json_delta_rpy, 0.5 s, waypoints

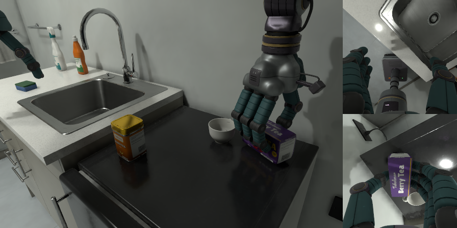R 448 -953 69, -1 -1 -100, -36 93 -1, 62, tips 0 -46 231, 37 44 234, 0 44 234, -37 44 234. L 735 -89 230, 0 0 -100, 0 -100 0, 202, tips 0 120 232, 37 -117 234, 0 -117 234, -37 -117 234. Camera -90 -664 430, 89 -2 -45, -6 -100 -6

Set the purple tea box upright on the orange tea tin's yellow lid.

{"right": {"position": {"x": 3.7, "y": 25.6, "z": 121.9}, "rotation": {"roll": 0.1, "pitch": 0.0, "yaw": 0.0}, "grip": 0.23, "thumb": {"thumb_x": 0.0, "thumb_y": 6.0, "thumb_z": -1.2}, "index": {"index_x": 0.0, "index_y": -4.2, "index_z": -0.9}, "middle": {"middle_x": 0.0, "middle_y": -3.0, "middle_z": -0.6}, "ring": {"ring_x": 0.0, "ring_y": -3.9, "ring_z": -0.6}}, "left": {"position": {"x": -0.5, "y": 1.1, "z": 0.5}, "rotation": {"roll": -0.1, "pitch": -0.1, "yaw": 0.0}}}
